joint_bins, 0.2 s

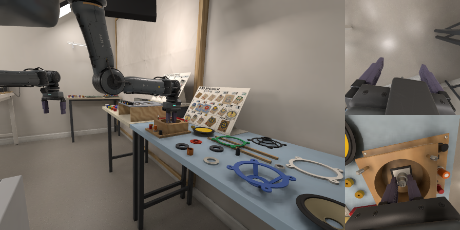R joints 6 5 44 86 -11 -94 -68, 367 -534 848, 0 0 -100, -57 82 1, 26. L joints 0 1 -11 99 4 -99 7, 428 180 874, 0 0 -100, 0 -100 0, 94. Torso joints 553. Camera -510 -545 1055, 98 0 -18, 1 -100 4

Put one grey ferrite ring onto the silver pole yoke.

128 128 128 130 128 126 128 90 128 128 128 128 128 128 128 255 128
